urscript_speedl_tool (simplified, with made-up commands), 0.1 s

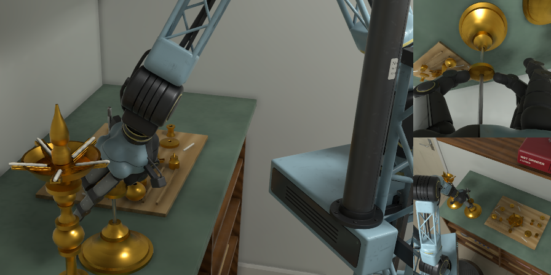R -173 589 1002, -33 87 37, -75 0 -66, 47, tips 0 -37 160, 30 96 176, 0 33 161, -30 95 176. Base. Camera 756, 1 43 90, 100 -3 0

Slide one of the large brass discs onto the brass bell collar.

speedl(in_tool([0.084, 0.004, 0.130, 0.00, 0.00, 0.00]), a=5)
rq_move(203)
set_thumb([0.000, 0.000, 0.000])
set_index([0.000, 0.000, 0.000])
set_middle([0.000, 0.000, 0.000])
set_ring([0.000, 0.000, 0.000])
set_base([0.000, 0.000, 0.00])
